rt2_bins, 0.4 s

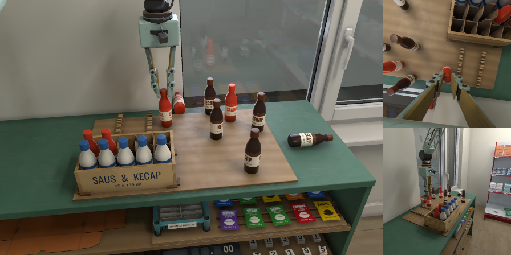R 916 -251 158, 0 0 -100, 0 100 0, 24. Base. Camera -77 -256 647, 83 -7 -55, -10 -99 -2

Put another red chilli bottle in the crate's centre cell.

0 104 139 187 128 128 128 255 128 128 128
